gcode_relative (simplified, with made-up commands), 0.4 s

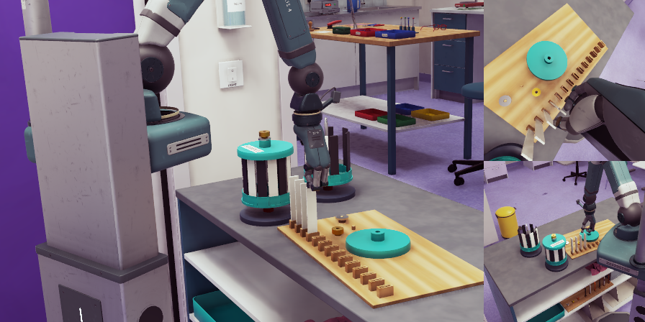R 390 -147 158, 30 52 -80, -40 -69 -60, 6, tips 15 38 124, 21 57 98, 4 60 103. Base. Camera -900 -1119 628, 71 65 -25, 66 -75 -6

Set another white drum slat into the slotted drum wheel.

G91 G1 X-0.5 Y-1.2 Z-6.6 A0.0 B0.0 C0.0 S6.2
